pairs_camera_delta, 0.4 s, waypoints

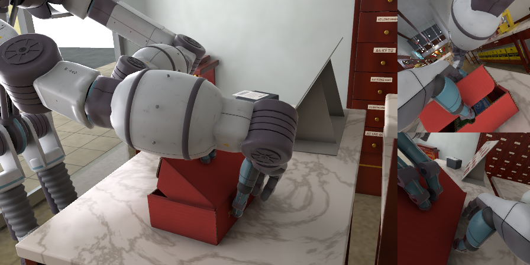R 109 141 834, -22 84 49, 55 -31 78, 70, tips 25 13 154, 30 103 155, 6 103 154. L -17 54 858, 38 92 6, -67 23 71, 76, tips 22 -9 156, 30 -106 155, 6 -104 154. Base. Camera 482, -6 -93 -36

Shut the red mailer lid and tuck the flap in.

R: position x=+0 y=+1 z=+0 rotation rx=+0.0 ry=+0.1 rz=+0.1 grip=-1 thumb thumb_x=-3 thumb_y=+0 thumb_z=+0 index index_x=+0 index_y=+0 index_z=+0 middle middle_x=+0 middle_y=+0 middle_z=+0 | L: position x=+10 y=+9 z=-2 rotation rx=+3.3 ry=-1.4 rz=+3.2 grip=+9 thumb thumb_x=-1 thumb_y=+10 thumb_z=-2 index index_x=+0 index_y=+2 index_z=+0 middle middle_x=+0 middle_y=-4 middle_z=+0 | base forward=+0 left=+0 turn_left=+0.0
